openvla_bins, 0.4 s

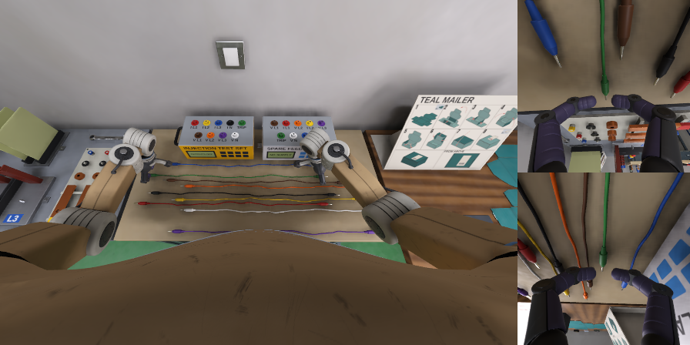R 260 6 716, 39 42 82, 0 -89 45, 20, tips 0 -19 130, 0 18 131. L -452 0 721, -39 40 83, -4 89 -45, 20, tips 0 18 130, 0 -18 130. Base. Head 0 63. Camera 671, 0 -45 -89

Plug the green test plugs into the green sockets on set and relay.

128 134 137 128 128 128 40 128 128 128 128 128 128 127 134 135 128 127 126 40 128 128 128 128 128 128 128 128 128 128 128
